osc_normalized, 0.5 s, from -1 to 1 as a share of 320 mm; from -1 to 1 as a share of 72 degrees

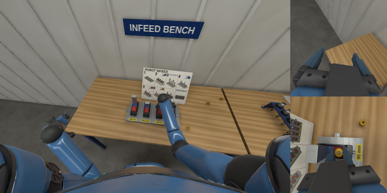R 528 -246 82, 3 -50 -87, -100 -7 1, 27. L 393 507 265, 58 55 -60, 71 -70 5, 94. Base. Camera 105 -2 851, 61 -2 -80, -3 -100 0

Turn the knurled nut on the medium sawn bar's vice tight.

[0.001, 0.002, 0.003, 0.001, -0.002, -0.002, 0.11, 0.000, 0.000, 0.000, 0.000, 0.000, 0.000, -1.00, 0.000, 0.000, 0.000]
